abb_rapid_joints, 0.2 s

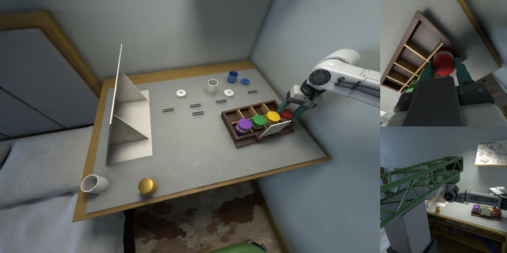R joints 80 82 -101 101 80 -80 56, 768 -320 94, 0 1 -100, -55 -84 -1, 54. Torso joints 436. Base. Head -12 58. Camera 509 181 543, 52 -11 -85, -21 -98 0
MoveAbsJ [79.8,82.3,-101.5,101.3,80.4,-80.2,56.4], vmax, fine, tool0;
g_MoveTo 53.8;
Set_torso [436.2];
Set_base [0.0,0.0,0.0];
Set_head [-11.9,58.0];

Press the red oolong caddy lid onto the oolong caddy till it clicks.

MoveAbsJ [80.1,82.6,-101.0,101.8,80.7,-80.6,56.5], vmax, fine, tool0;
g_MoveTo 39.6;
Set_base [-0.1,0.0,0.0];
